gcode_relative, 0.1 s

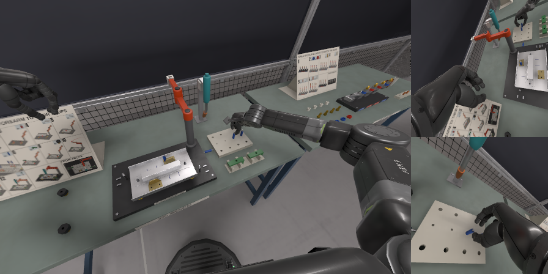R 589 -248 81, 9 0 -100, 100 0 9, 22, tips 15 28 124, 24 65 125, 7 66 125, -10 40 66, -22 39 59. L 452 359 371, 0 0 -100, -82 57 0, 12, tips 15 -33 125, 24 -60 126, 6 -61 125, -10 -40 66, -22 -39 60. Base. Head -9 47. Camera 72 -12 617, 67 -11 -73, -15 -99 0

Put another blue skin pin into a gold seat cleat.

T1 G91 G1 X0.0 Y0.7 Z-6.6 A0.0 B0.0 C0.0 S22.4
T2 G91 G1 X0.0 Y0.0 Z0.0 A0.0 B0.0 C0.0 S12.3
